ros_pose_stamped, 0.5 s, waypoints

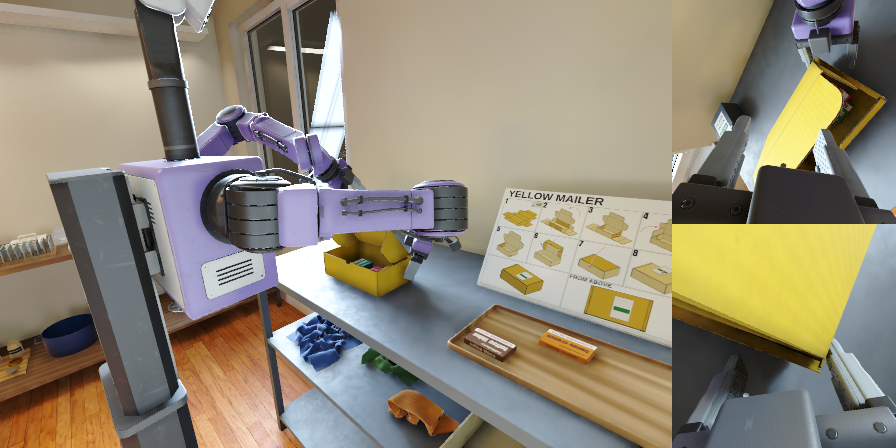R 605 -121 56, 2 43 -90, 84 49 25, 80. L 481 -31 279, 71 -3 -71, -68 -29 -67, 66. Base. Camera -155 -670 469, 63 73 -27, 74 -67 -8
right_pose: {position: {x: 0.6049, y: -0.1208, z: 0.0561}, orientation: {x: -0.465, y: -0.858, z: -0.196, w: 0.097}}
right_gripper: {position: 0.0802}
left_pose: {position: {x: 0.4809, y: -0.0308, z: 0.2792}, orientation: {x: -0.737, y: 0.556, z: -0.315, w: 0.218}}
left_gripper: {position: 0.0664}
base: {forward: 0.0000, left: 0.0000, turn_left: 0.000}

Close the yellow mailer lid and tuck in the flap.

right_pose: {position: {x: 0.6049, y: -0.1208, z: 0.0560}, orientation: {x: -0.465, y: -0.858, z: -0.196, w: 0.097}}
left_pose: {position: {x: 0.4802, y: -0.0299, z: 0.2483}, orientation: {x: -0.722, y: 0.544, z: -0.350, w: 0.245}}
base: {forward: 0.0001, left: 0.0000, turn_left: 0.000}
